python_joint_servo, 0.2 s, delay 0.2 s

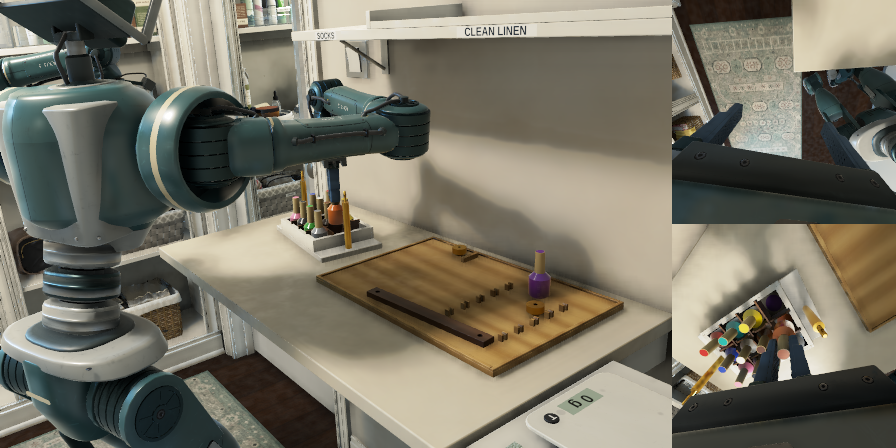R joints 87 39 -83 100 -92 94 110, 470 -153 117, 1 2 -100, -76 -65 -2, 15. L joints 146 74 -120 133 -63 98 -162, 290 282 231, 0 0 -100, -64 -77 0, 110. Torso joints 403. Base. Camera -594 -876 483, 78 53 -32, 54 -84 -8
right.servo_j([1.511, 0.676, -1.440, 1.739, -1.604, 1.649, 1.922])
right.gripper.move(0.015)
left.servo_j([2.541, 1.289, -2.087, 2.329, -1.102, 1.712, -2.825])
left.gripper.move(0.110)
torso.move(0.403)
base.move(0.000, 0.000, 0.000)

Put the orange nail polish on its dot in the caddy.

right.servo_j([1.451, 0.681, -1.469, 1.740, -1.659, 1.587, 1.916])
right.gripper.move(0.000)
